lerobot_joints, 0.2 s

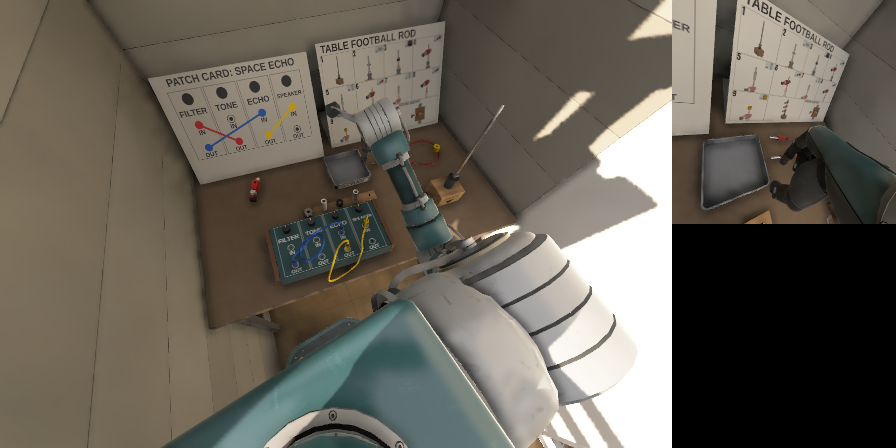R joints 10 25 7 115 1 -99 50, 493 -358 870, 7 7 -99, 60 -80 -2, 14, tips 15 26 124, 15 67 125, 6 43 74, -10 40 66, -22 39 60. Torso joints 696. Head -30 63. Camera 107 -35 1397, 39 -22 -89, -50 -87 0
{"j1.pos": 9.5, "j2.pos": 25.0, "j3.pos": 7.2, "j4.pos": 114.9, "j5.pos": 0.9, "j6.pos": -98.7, "j7.pos": 49.7, "grip.pos": 14, "thumb_x.pos": 15.3, "thumb_y.pos": 26.4, "thumb_z.pos": 124.4, "index_x.pos": 15.1, "index_y.pos": 66.9, "index_z.pos": 125.3, "middle_x.pos": 6.2, "middle_y.pos": 43.4, "middle_z.pos": 74.0, "ring_x.pos": -10.3, "ring_y.pos": 40.3, "ring_z.pos": 66.4, "little_x.pos": -21.7, "little_y.pos": 39.3, "little_z.pos": 60.0, "t1.pos": 696.0, "pan.pos": -29.9, "tilt.pos": 62.9}

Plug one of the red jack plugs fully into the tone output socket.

{"j1.pos": 10.8, "j2.pos": 29.4, "j3.pos": 11.4, "j4.pos": 105.5, "j5.pos": 11.3, "j6.pos": -87.9, "j7.pos": 39.8, "grip.pos": 14, "thumb_x.pos": 14.6, "thumb_y.pos": 25.9, "thumb_z.pos": 124.3, "index_x.pos": 15.1, "index_y.pos": 67.0, "index_z.pos": 125.0, "middle_x.pos": 6.1, "middle_y.pos": 43.5, "middle_z.pos": 74.2, "ring_x.pos": -10.4, "ring_y.pos": 40.2, "ring_z.pos": 65.5, "little_x.pos": -21.5, "little_y.pos": 39.3, "little_z.pos": 60.1, "t1.pos": 696.0, "pan.pos": -29.9, "tilt.pos": 62.9}
